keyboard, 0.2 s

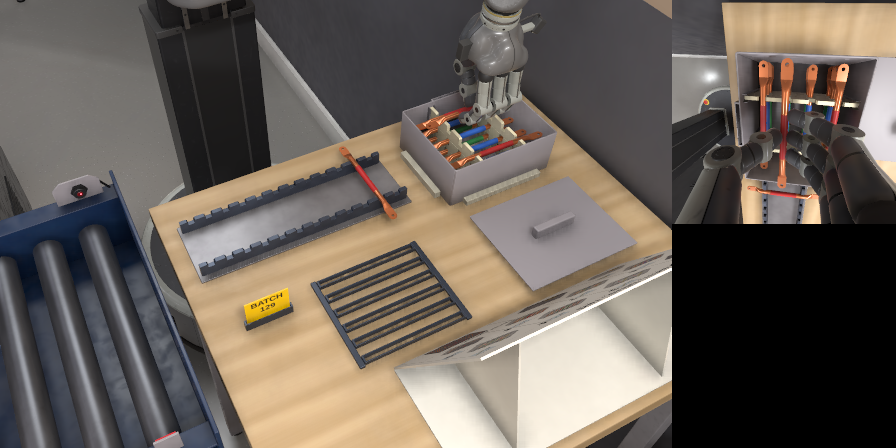R 241 759 946, -4 100 8, 45 9 -89, 4, tips 0 -14 176, 30 12 178, 0 13 178, -30 13 178. Base. Camera 1714, -1 75 66, 100 1 0

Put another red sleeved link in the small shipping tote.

> f4 x4
